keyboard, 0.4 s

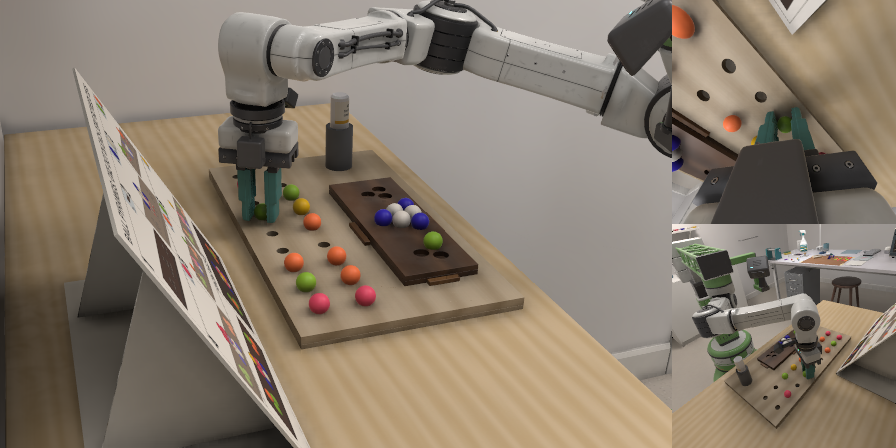R -95 500 1059, 0 100 0, -98 0 19, 23. Camera 532, 1 44 90, 100 -1 0

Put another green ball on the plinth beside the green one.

> d18 r37 s10 x3
